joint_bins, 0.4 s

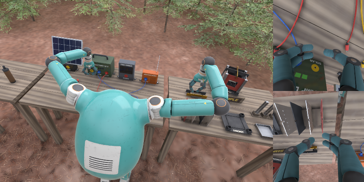R joints 116 121 -76 104 -70 103 102, 358 -514 249, 1 0 -100, 1 100 0, 20, tips 0 -19 145, 12 18 147, -12 18 147. L joints 104 80 -82 87 -80 82 141, 552 363 79, -1 0 -100, -37 93 0, 24, tips 0 21 130, 12 -20 130, -12 -20 131. Torso joints 405. Base. Camera -496 -159 950, 73 6 -68, 15 -99 8

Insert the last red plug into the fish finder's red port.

128 128 128 128 128 128 128 41 128 128 128 128 128 128 128 128 128 110 153 129 109 133 120 128 49 128 128 128 128 128 128 128 128 128 128 128 128 128
